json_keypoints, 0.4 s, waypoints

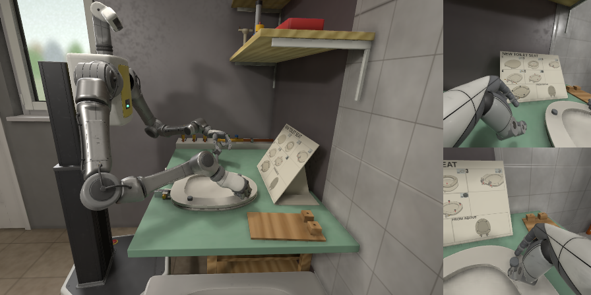R 594 -316 826, 37 44 -82, 76 -64 0, 17, tips 15 28 135, 16 73 136, 7 49 71, -11 45 64. L 601 58 901, 13 -69 -71, -96 10 -27, 21, tips 14 -26 134, 16 -77 135, 7 -47 80, -11 -43 71. Base. Camera 329 -1107 1281, 20 93 -30, 98 -21 2
{"right": {"points": [548.8, -368.8, 924.5, 579.4, -304.2, 826.4, 607.6, -328.0, 826.4], "thumb": [14.8, 27.9, 134.6], "index": [16.1, 73.4, 135.8], "middle": [7.4, 48.7, 70.9], "ring": [-11.2, 44.8, 64.3]}, "left": {"points": [585.4, 140.9, 986.2, 581.4, 60.3, 895.1, 620.3, 56.3, 906.0], "thumb": [14.5, -25.5, 133.6], "index": [15.9, -77.3, 135.4], "middle": [7.0, -47.4, 79.9], "ring": [-11.0, -43.3, 71.2]}, "base": [0.0, 0.0, 0.000]}

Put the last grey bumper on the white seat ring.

{"right": {"points": [547.7, -369.9, 926.5, 576.9, -304.1, 828.4, 607.9, -330.2, 828.5], "thumb": [14.6, 24.8, 133.5], "index": [15.8, 75.7, 135.7], "middle": [7.2, 47.9, 77.3], "ring": [-11.2, 43.8, 70.3]}, "left": {"points": [586.9, 135.0, 985.4, 582.9, 54.4, 894.3, 621.8, 50.5, 905.1], "thumb": [14.2, -24.9, 133.6], "index": [15.6, -77.4, 135.4], "middle": [6.9, -47.4, 80.0], "ring": [-11.0, -43.4, 70.7]}, "base": [0.0, -0.1, 0.000]}
